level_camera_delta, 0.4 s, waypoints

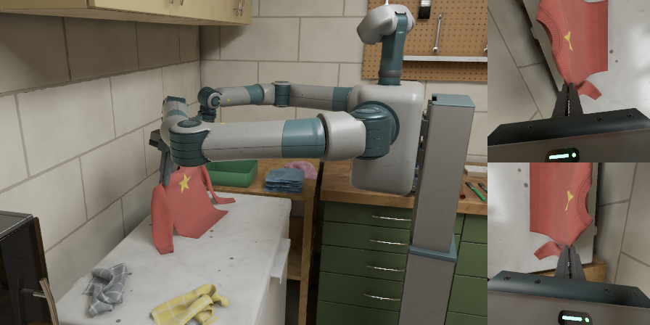R -171 476 1494, -19 98 9, -89 -21 40, 4. L -266 476 1281, -19 98 8, 90 21 -39, 4. Base. Camera 665, 0 30 95, 100 -1 0

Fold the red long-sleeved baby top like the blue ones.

R496441512506492508498 L495442510502508510498 B500500500
